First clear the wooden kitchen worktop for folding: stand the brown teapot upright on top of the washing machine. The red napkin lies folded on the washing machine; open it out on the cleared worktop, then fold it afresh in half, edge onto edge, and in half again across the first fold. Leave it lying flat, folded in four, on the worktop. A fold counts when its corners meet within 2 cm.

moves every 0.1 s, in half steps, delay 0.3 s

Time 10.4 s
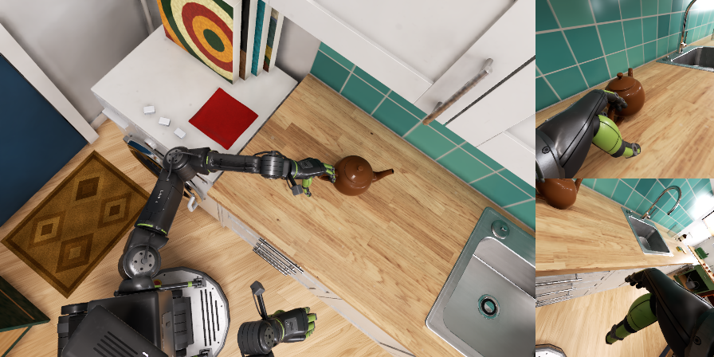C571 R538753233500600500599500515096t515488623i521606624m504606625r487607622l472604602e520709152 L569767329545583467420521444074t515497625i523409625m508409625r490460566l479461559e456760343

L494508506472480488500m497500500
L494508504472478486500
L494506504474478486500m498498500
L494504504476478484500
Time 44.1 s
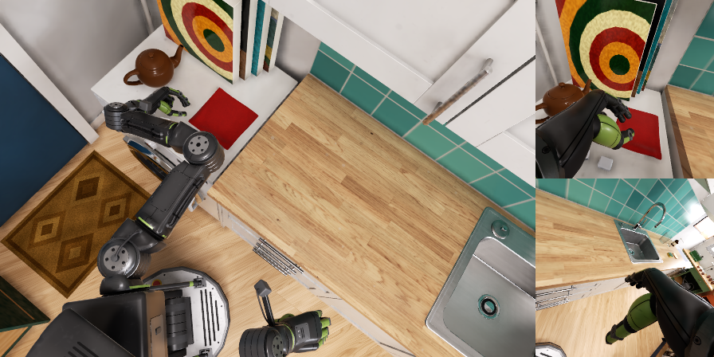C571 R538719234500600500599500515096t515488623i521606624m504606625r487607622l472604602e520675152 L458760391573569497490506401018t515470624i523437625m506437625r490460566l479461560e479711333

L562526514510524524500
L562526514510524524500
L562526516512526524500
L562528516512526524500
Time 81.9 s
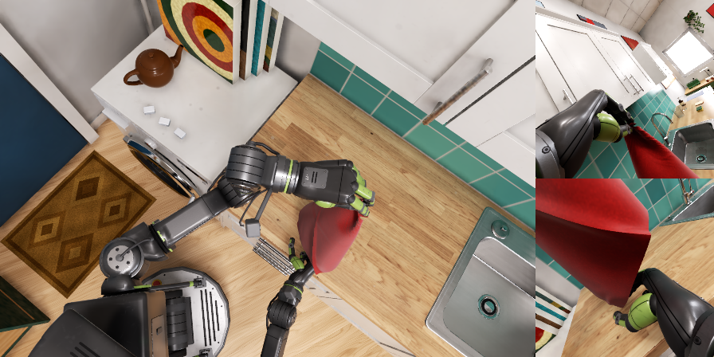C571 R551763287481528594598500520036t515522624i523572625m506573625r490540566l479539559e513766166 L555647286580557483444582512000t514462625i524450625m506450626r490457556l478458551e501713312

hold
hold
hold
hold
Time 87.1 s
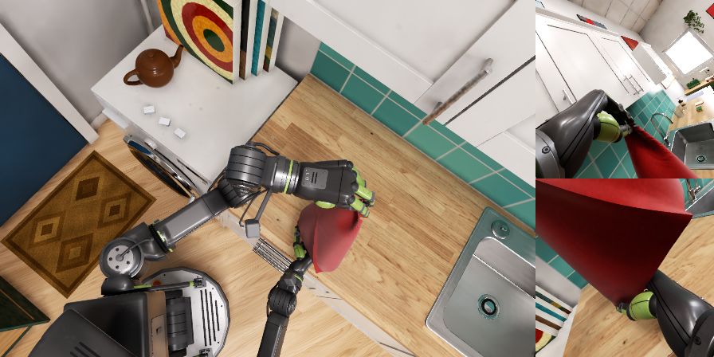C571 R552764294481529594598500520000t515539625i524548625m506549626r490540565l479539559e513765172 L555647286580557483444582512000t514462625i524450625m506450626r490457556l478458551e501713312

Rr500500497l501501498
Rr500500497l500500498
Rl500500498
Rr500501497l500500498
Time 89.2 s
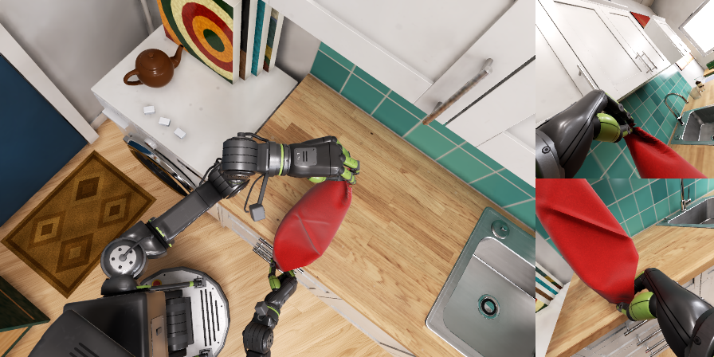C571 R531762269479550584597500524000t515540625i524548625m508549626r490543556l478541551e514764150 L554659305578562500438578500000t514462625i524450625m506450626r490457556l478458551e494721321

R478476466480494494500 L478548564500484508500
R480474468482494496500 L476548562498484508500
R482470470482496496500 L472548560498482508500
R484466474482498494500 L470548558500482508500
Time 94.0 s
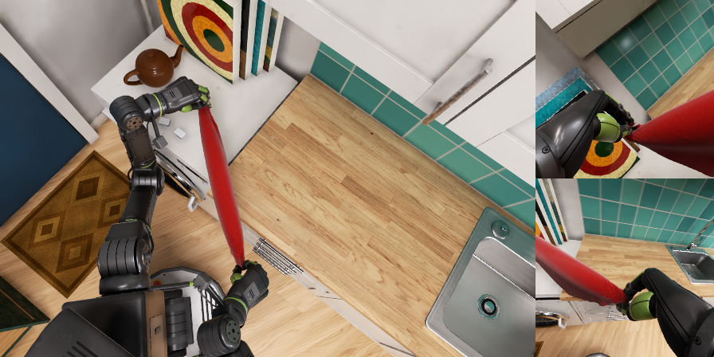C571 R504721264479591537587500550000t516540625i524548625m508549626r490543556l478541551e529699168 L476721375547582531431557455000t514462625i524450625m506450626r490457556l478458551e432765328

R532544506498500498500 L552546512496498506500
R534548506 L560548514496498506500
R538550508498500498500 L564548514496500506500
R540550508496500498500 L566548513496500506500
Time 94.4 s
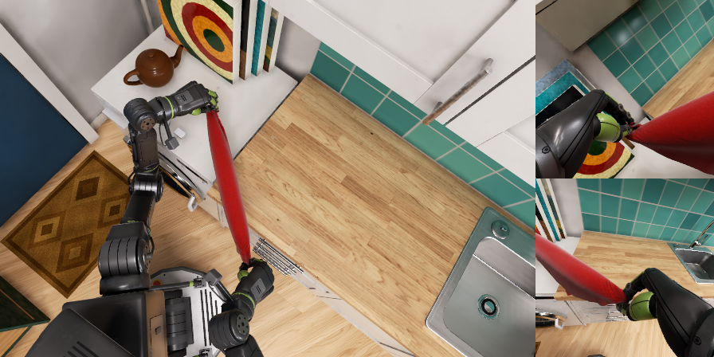C571 R509730266479591536586500551000t516540625i524548625m508549626r490543556l478541551e530705167 L483730377544585529429553454000t514462625i524450625m506450626r490457556l478458551e431769325

R540550508496500496500 L566550513496498506500
R542550508498502496500 L566550513496496508500
R544552508498504498500 L564552514496492508500
R546554508498504498500 L564552512496488506500
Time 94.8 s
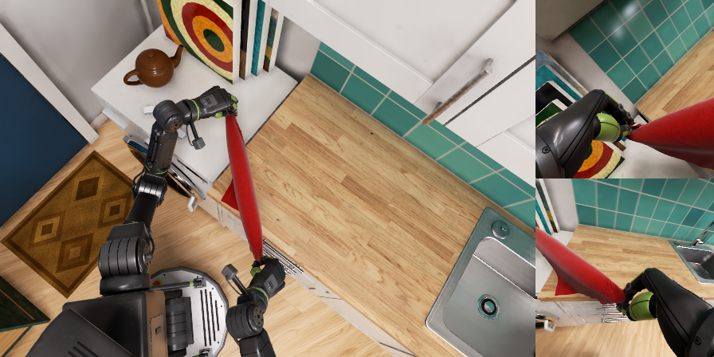C571 R518741268480592534586500551000t516540625i524548625m508549626r490543556l478541551e531711167 L497742381540588526426547451000t514462625i524450625m506450626r490457556l478458551e434771323

R548556508498504498500 L564554510494486506500
R550556508498504498500 L562554510494484508500
R552554510498504498500 L562554512494484508500
R552552510500506498500 L560552512494484508500
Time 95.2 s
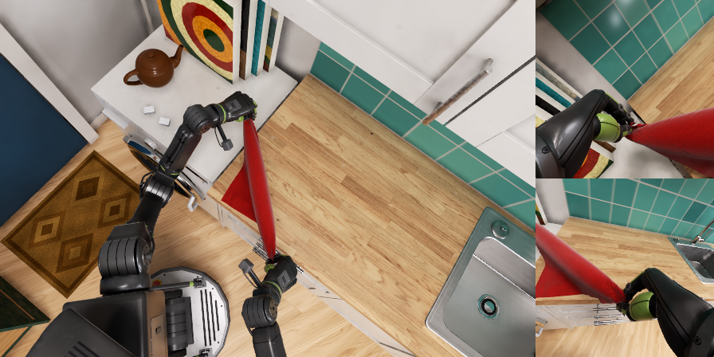C571 R528754271482593532587500549000t516540625i524548625m508549626r490543556l478541551e531717167 L512754384533591524427541445000t514462625i524450625m506450626r490457556l478458551e439772323

R550550508498506498500 L558552510494486508500
R546546506 L556548508494490506500
R544540508498502496500 L552544508494492506500
R544536506 L548538510494494506500
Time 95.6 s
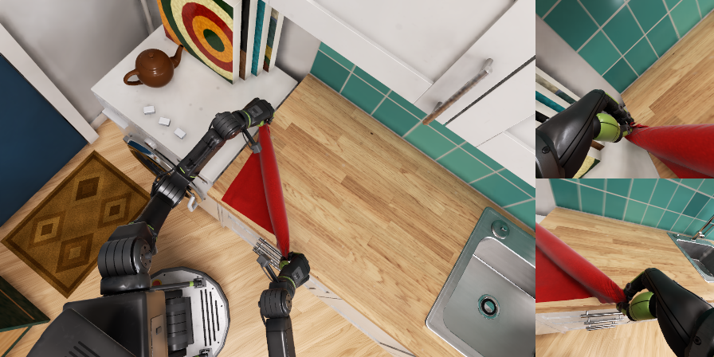C571 R541766273484594531589500546000t516540625i524548625m508549626r490543556l478541551e530724169 L527767387524595522431533435000t514462625i524450625m506450626r490457556l478458551e448771322

R542532506498500498500 L546534510494494506500
R538528506498500498500 L542530506494496506500
R534524504 L538526504494498506500
R526518502500500498500 L530520504496500504500
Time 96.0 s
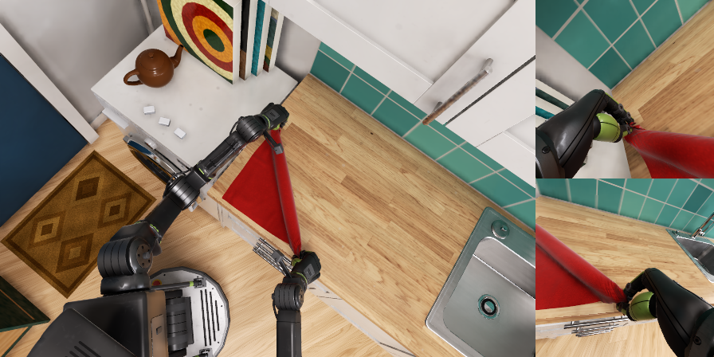C571 R551776275486595529590500544000t516540625i524548625m508549626r490543556l478541551e529728173 L539778389517597518434525429000t514462625i524450625m506450626r490457556l478458551e459768321

R520512500 L522512502498500502500
R512506500 L514506500498500500500
R508504500 L508502498
L502500498500500500500
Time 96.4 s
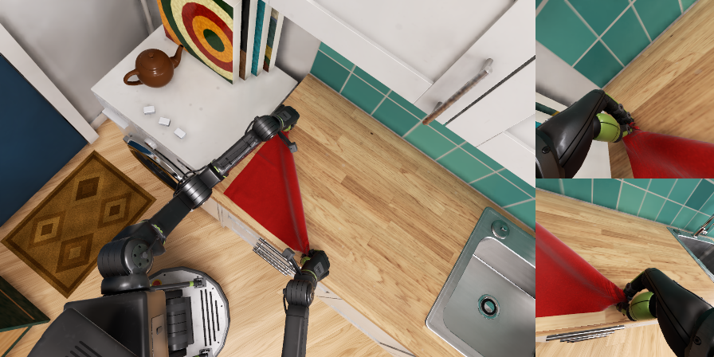C571 R559783277486595528590500545000t516540625i524548625m508549626r490543556l478541551e528730176 L548784391512598514434518427000t514462625i524450625m506450626r490457556l478458551e468763321

hold
L498496498
hold
Rt501519493 Lt503479492i497511496
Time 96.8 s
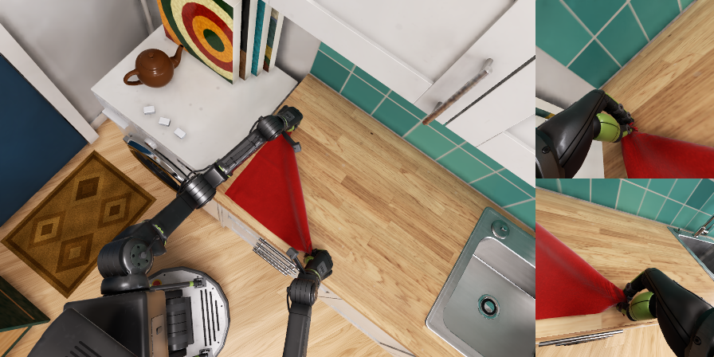C571 R562784277486595528590500544000t516540625i524548625m508549626r490543556l478541551e527731178 L551786391512598513434517427000t514462625i524450625m506450626r490457556l478458551e470762321

Rt501511496i498499499m498497497r499499502l500499501 Lt503487495i499504498m500504496r500501502l500501501
Rt500496499i501512502m499510499r500499503l501499503 L498498498t502501498i500492500m501491499r500503506l500501503
Rt499485499i500519501m500518499r500498508l501498507 Lt501511499i501484501m500483499r500502508l501503506
Rt499482500i500515499m499520499r500499505l500499505 Lt501514500i500482500m500482501r500502507l501502507
Ri499513499m499513500 Li499487499m500489500
Rt500494501i499506500r500500502l500500502 Lt500508500m500496500r500500502
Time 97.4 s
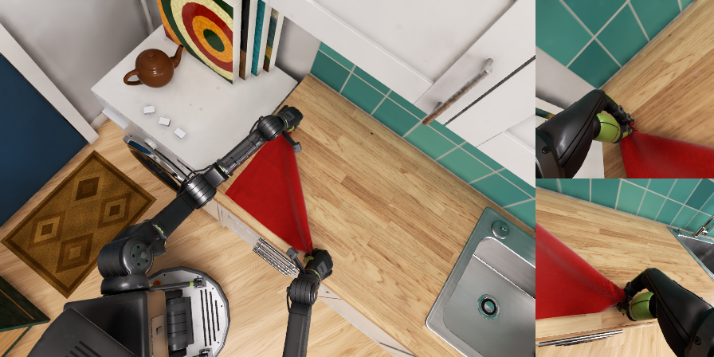C571 R562784277486595528590500544000t516541624i524552626m507551625r490542558l478541552e527731178 L551786391512598513434517426000t514462624i524449626m506449625r490458558l478459552e471761321

Rt500499500r500499503 Lt500506500i500499500r500500501l500500501
Rm500500501r500500502 Lr500500501
Rr500500502l501500502 Lt500505501
R498500498m500499500 Lt500504501
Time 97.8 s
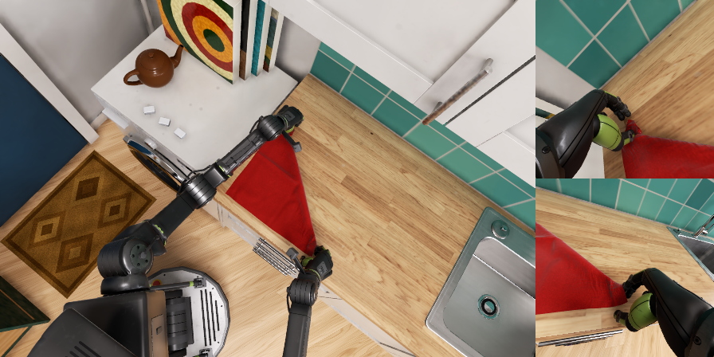C571 R562784277486595528590500544032t515523624i524569625m506570625r490541563l478539557e527731178 L551786391512598513434517427026t515473624i523432625m506432625r490460565l479461559e471761321

Rl500500501
L498502496t500503501
R498500496 L498504498
Lt500502501
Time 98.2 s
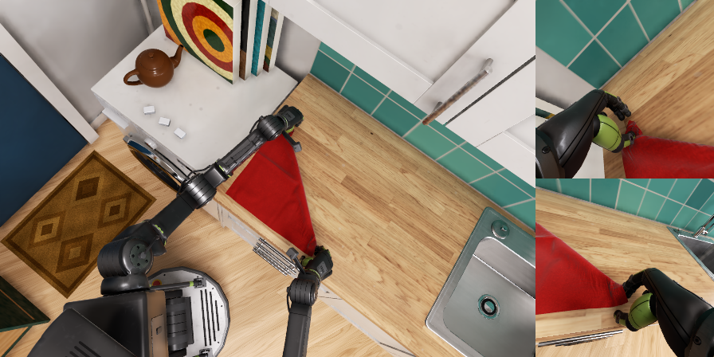C571 R562784277486595528590500544031t515524624i523570626m506570625r490540566l479539560e527731178 L551786391512598513434517427028t515475624i524432626m506432625r490460566l479461559e471761321

hold
R498496498 L498502496
R498488492 L498490496500496502500t500502501
R500476486 L498476496498492502500t500502501
R502464478498500500500 L496456492498488502500t500500501
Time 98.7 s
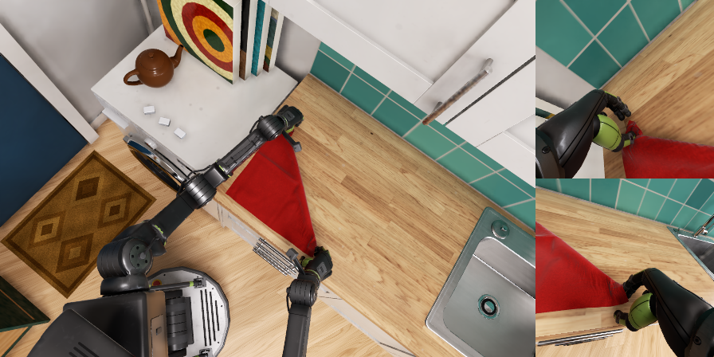C571 R562785277486595528590500544031t515524624i523570626m506570625r490540566l478539560e527731178 L551785391512598513434517426028t515475624i524432626m506432625r490460566l479461559e471761321

R502458474498498498500 L490446486498482502500t500498499
R504460476496496496500 L480452472496476502500t500497499
R504464480492494496500 L472464460496472502500t500498499
R504468484490492494500 L464476452496468502500
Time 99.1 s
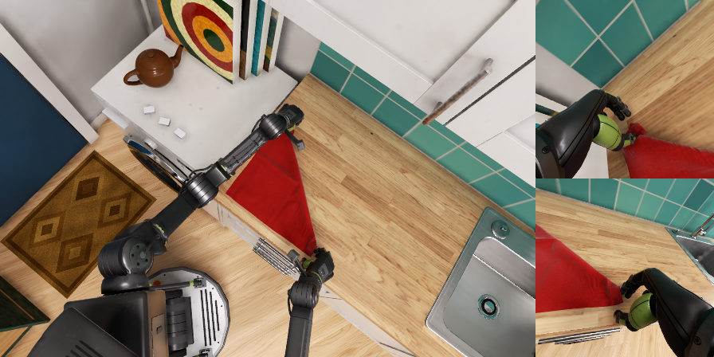C571 R562781275486595527590500544031t515524624i523570626m506570625r490540566l478539560e529729175 L550781391509599512438515423030t515477625i524432626m506432625r490460566l479461559e472760321

R504472488488490492500 L460482444494466502500
R506474488488490492500 L458482442494464502500
R506472486488490492500 L458484442496464502500
R504472486488492492500 L458482440496464502500
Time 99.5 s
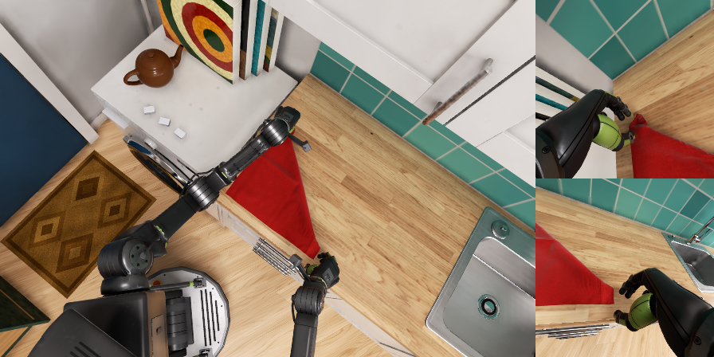C571 R564773270489597522588499548031t515524624i523570626m506570625r490540566l478539560e530723172 L544774383506599510456512411027t515474624i524432626m506432625r490460566l479461559e473763319

R504474486488492492500 L458482440496464502500
R504474486488490494500 L458482442494466502500
R506474486488490494500 L458484442494466504500e516510474
R504476488490492494500 L460488442496464504500e538516444
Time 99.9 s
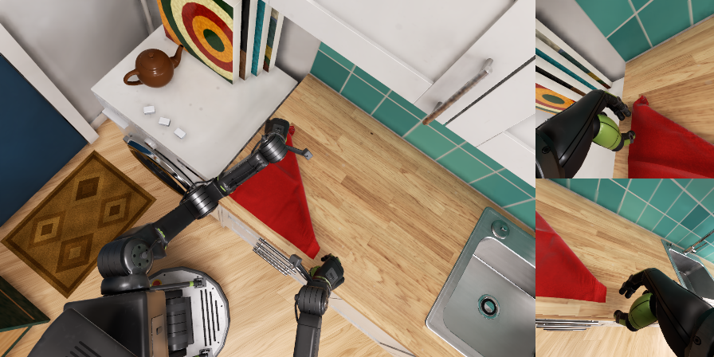C571 R565768268494599512584499555031t515524624i523570626m506570625r490540566l478539560e530718172 L535770371503600508482508402027t515474624i524432626m506432625r490460566l479461559e473768314

R502480490492494494500 L460492442496464502500e559520408
R502486492496496496500 L460500442496466502500e557516396
R500492494498498498500 L462506442498466502500e543510404
L462510444500464502500e531506414
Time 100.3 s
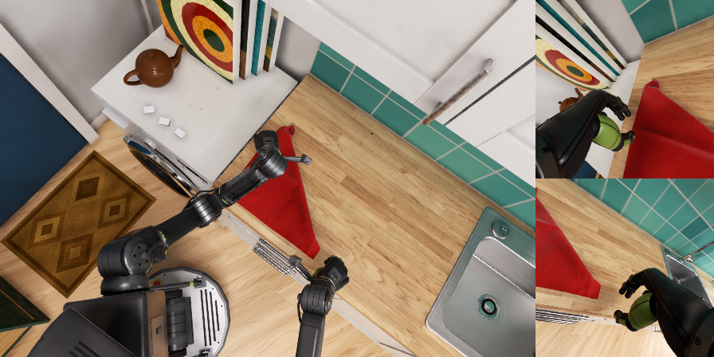C571 R567763265498600502580500561031t515524624i523570626m506570625r490540566l478539560e530713173 L526767359501600505508505400027t515474624i524432626m506432625r490460566l479461559e477771306

L460512446500464502500e523504422
L460512448500464502500e517502428
L462512446500464502500e515500430
L462512446500464502500e511496432
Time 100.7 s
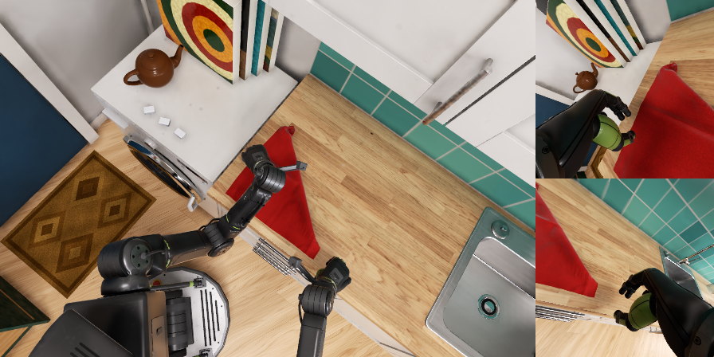C571 R567761264500600500578500562031t515524624i523570626m506570625r490540566l478539560e530712173 L517769347500600503535503406027t515474624i524432626m506432625r490460566l479461559e486775285

L462512446500466502500e509494434
L464512448500468502500e508492440
L466510454500470500500e506492448
L474506464500476500500e504490462
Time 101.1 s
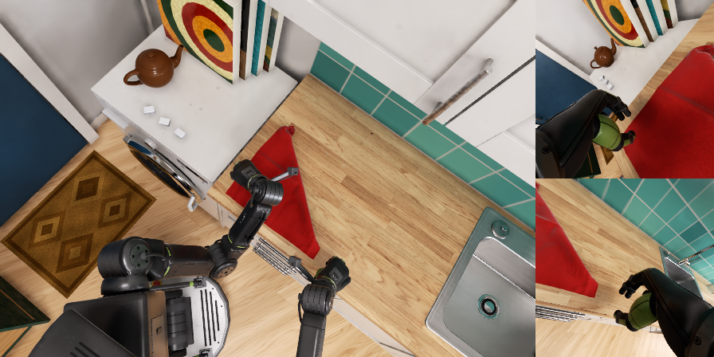C571 R567761264500600500578500562031t515524624i523570626m506570625r490540566l478539560e530712173 L508772336499600502560502420027t515474624i524432626m506432625r490460566l479461559e489775269

L482504476498484502500e502492476
L492502488e502496488
L496500496500498500500
L498498498
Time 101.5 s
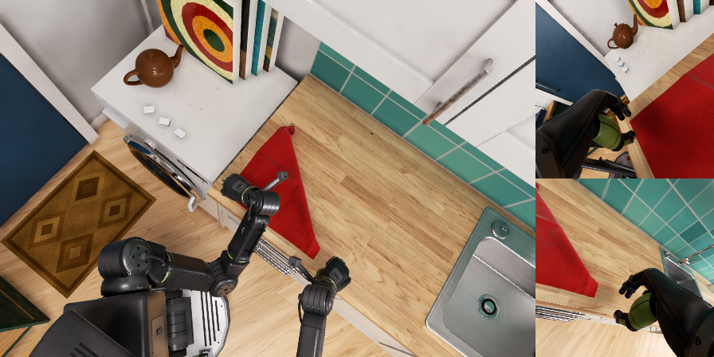C571 R567761264500600500578500562031t515524624i523570626m506570625r490540566l478539560e530712173 L501775326499600502576502435027t515474624i524432626m506432625r490460566l479461559e490774257

hold
hold
hold
L498504500500506500500t500501500i500499500m500499500
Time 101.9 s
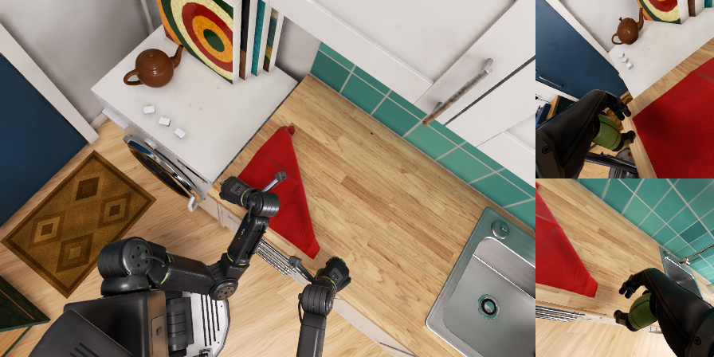C571 R567761264500600500578500562031t515524624i523570626m506570625r490540566l478539560e530712173 L500775325499600501578502438027t515474624i524432626m506432625r490460566l479461559e490773255

L498512502500512500500e484516502
L496522504500518500500e468528506
L494530506500524500500e458536510
L496532504500522500500e456536512
L496530502502516500500e460530514
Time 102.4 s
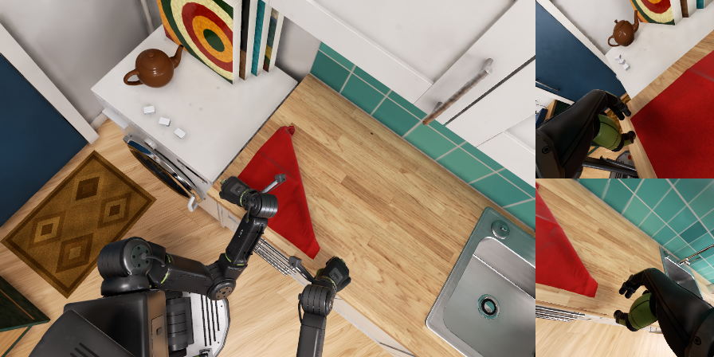C571 R567761264500600500578500562031t515524624i523570626m506570625r490540566l478539560e530712173 L500778325499600501574502433029t515475624i524432626m506431625r490460566l479461559e488775256

L498526500e468522510
L498522498500502500500e478514508
L498514498e486508508
L498508498e490506508
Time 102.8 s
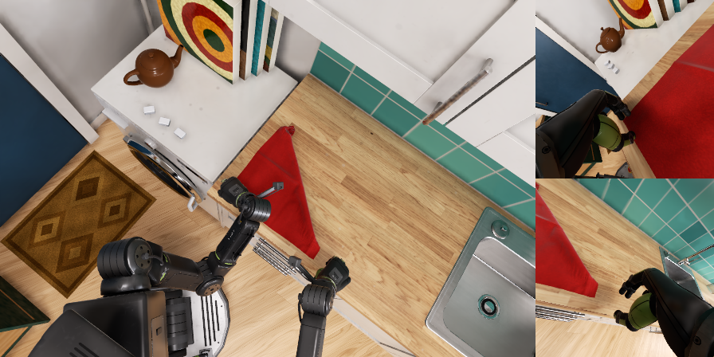C571 R567761264500600500578500562031t515524624i523570626m506570625r490540566l478539560e530712173 L500785327498600502564503423029t515475624i524431626m506431625r490460566l479461559e479782258

hold
L498506498
hold
hold
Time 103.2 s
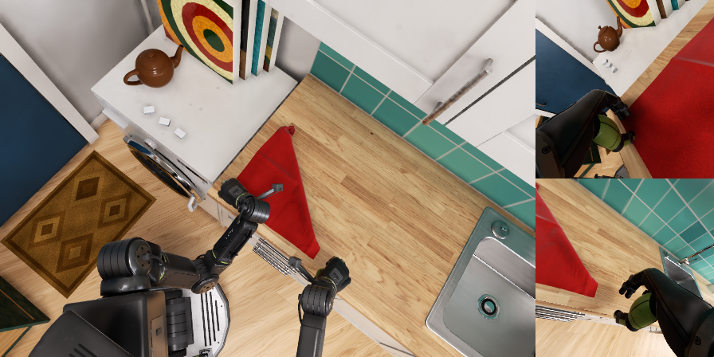C571 R567761264500600500578500562031t515524624i523570626m506570625r490540566l478539560e530712173 L500787327499600502563502423028t515475624i524431626m506431625r490460566l479461559e475785260

Lt500496500i500506500m500505500
hold
Li500506499m500505500
Lt500496500i500506500m500505500
Li500505500m500505500
Lt501500500i500505500m500505500
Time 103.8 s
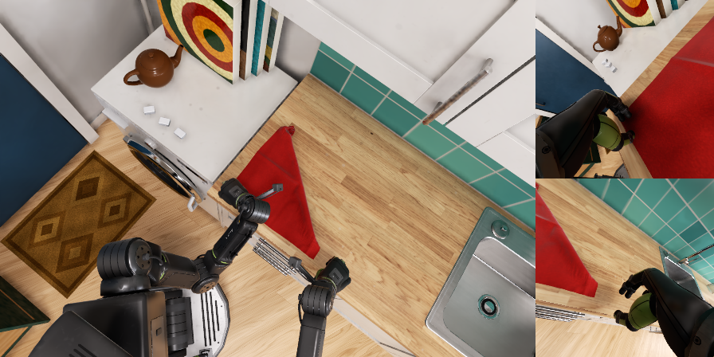C571 R567761264500600500578500562031t515524624i523570626m506570625r490540566l478539560e530712173 L500787326499600502563502423022t515473624i524437626m506435625r490460566l479461559e475785260

Li500506500m500505500
Li500505500m500505500
Li500506500m500505500
Li499506499m500505500
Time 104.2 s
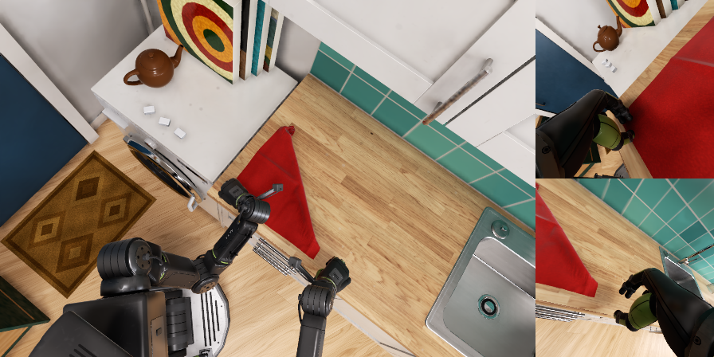C571 R567761264500600500578500562031t515524624i523570626m506570625r490540566l478539560e530712173 L500787326499600502563502423016t515473624i524443625m506441625r490460566l479461559e475785260

Li499506499m500505500
Li500505499m500505500
Lm500505500
Lt500494500i499501500m500502499
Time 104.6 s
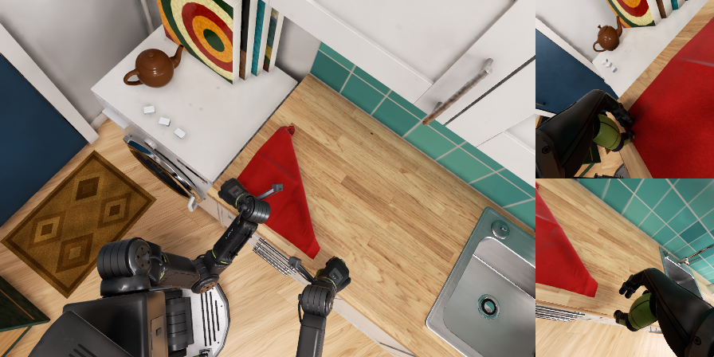C571 R567761264500600500578500562031t515524624i523570626m506570625r490540566l478539560e530712173 L500787327499600502563502423010t515473624i524450625m506447625r490460566l479461559e475785260

Lt501487497i498504498m500504497r500500498l500499498
Lt502480495i497507497m499507496r500500497l501500497
Lt502482495l501499497
Li499504498m499505498r500500497l501499497
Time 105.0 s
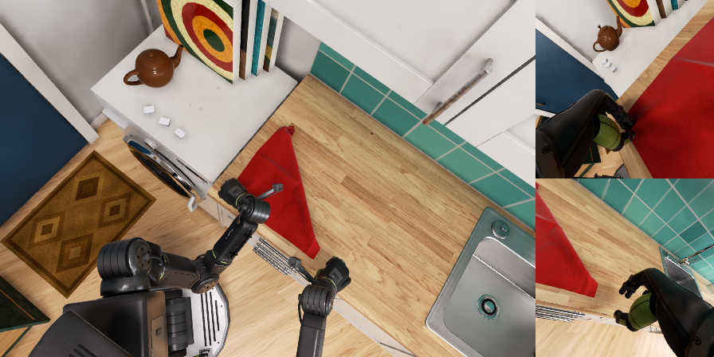C571 R567761264500600500578500562031t515524624i523570626m506570625r490540566l478539560e530712173 L500787326499600502563502423004t515472624i523453624m506452625r490460566l479461559e475785260

Lr500500497
Lt502486496m500505498l500500498
Lr500500497l500500498
R498496498 L494502498500502502500l500500498
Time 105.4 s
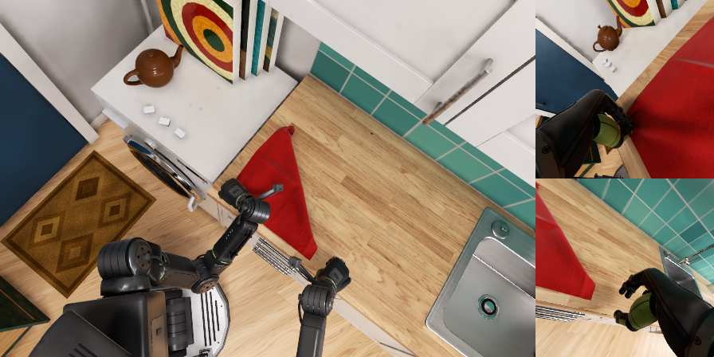C571 R567761264500600500578500562031t515524624i523570626m506570625r490540566l478539560e530712173 L500787327499600502563502423000t514464623i522457623m505456623r490460562l479460555e475785260

R498492498 L490502496502508502500t502485495m499506497r500499497l500499498
R498486500 L484500492502516502500l500499498e468516500
R498478498 L476498486502524502500e452522504
R498472498 L470494484504530502500r499499499l500499499e444526504
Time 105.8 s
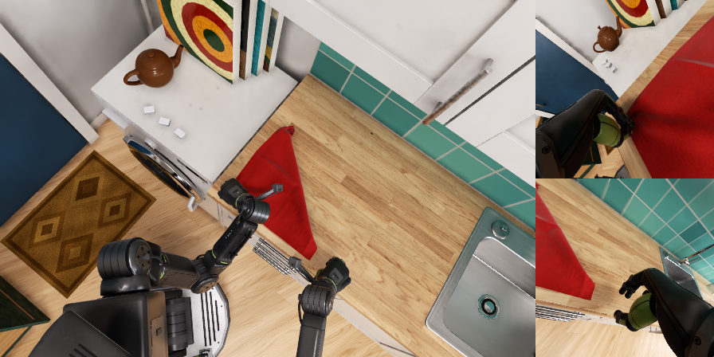C571 R567761264500600500578500562031t515524624i523570626m506570625r490540566l478539560e530712173 L500787327498600502562503422000t515464623i523457623m507456624r490460559l479460553e475785260

R498472498 L468490482506532504500e440526504
R498472498 L470486482506532504500r500499499e442522508
R498470498 L476482484506534502500r500499499e446516512
R498470498 L492474488508532502500r500498499e466510516
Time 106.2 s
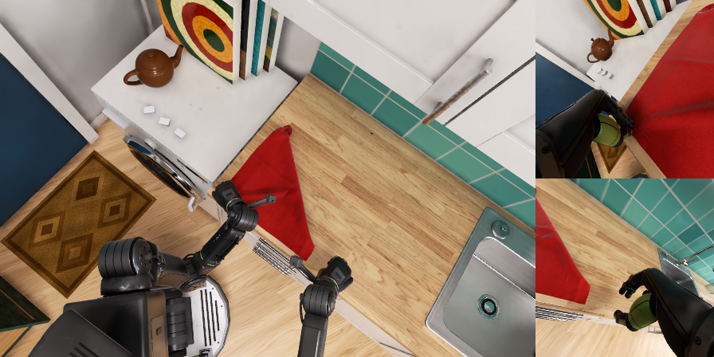C571 R567756264500600500578500562031t515524624i523570626m506570625r490540566l478539560e530710173 L495787324498600505546506411000t515463623i523457623m507457623r490459557l478458551e465789261

R498472498 L510458494510530502500
R498472498 L526446500510530502500
R498470498 L538436504512528500500
R498470496 L544432506512528500500
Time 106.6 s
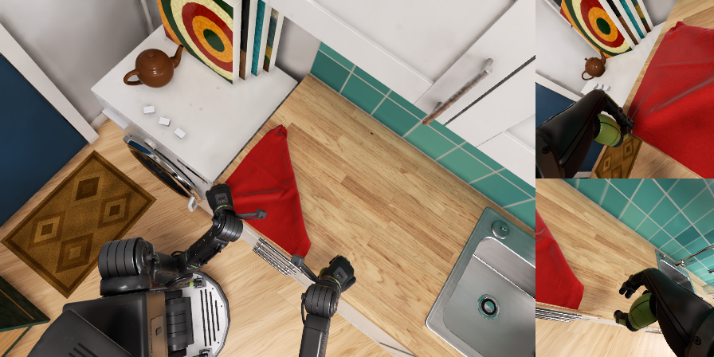C571 R567750264500600500578500562031t515524624i523570626m506570625r490540566l478539560e529707174 L492782322498599512523513403000t515463623i523457623m506457623r490457556l478458551e454793263

R498470496 L544430506512528500500
R498472498 L542432506512528500500
R498474498 L540436504512526500500
R498476498 L534446504510522500500
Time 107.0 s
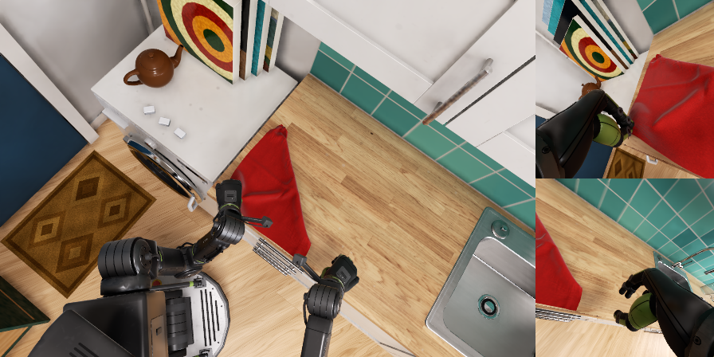C571 R567744264500600500578500562031t515524624i523570626m506570625r490540566l478539560e529704174 L500768323501598521501521402000t515463623i523457623m506457623r490457556l478458551e462791270

R498482498 L522462502508516498500
R498490498 L510476500504508498500
R498494496 L504488498502504500500
L500496498
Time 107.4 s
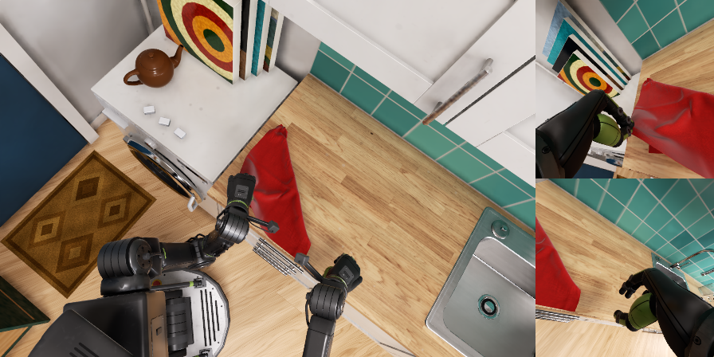C571 R567739264500600500578500562031t515524624i523570626m506570625r490540566l478539560e528701175 L509756325505596529483529406000t515463623i523457623m506457623r490457556l478458551e472786277

hold
hold
hold
hold
L508488498502502498500
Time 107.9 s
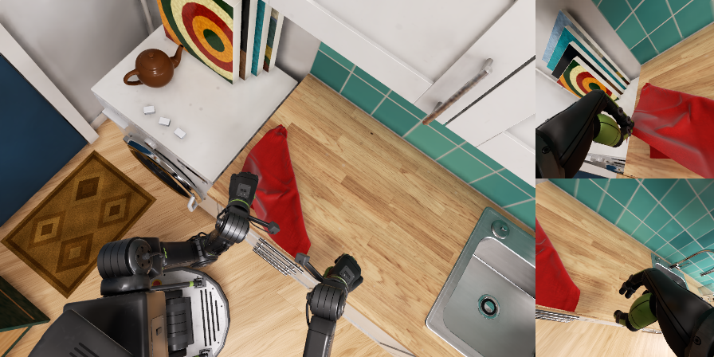C571 R567738264500600500578500562031t515524624i523570626m506570625r490540566l478539560e528700175 L510754325506595530480531407000t515463623i523457623m506457623r490457556l478458551e474785278

L522476500504506498500
L540460504508514498500
R498498498 L554448506510518496500
L560440506510520496500
L564436508512522496500
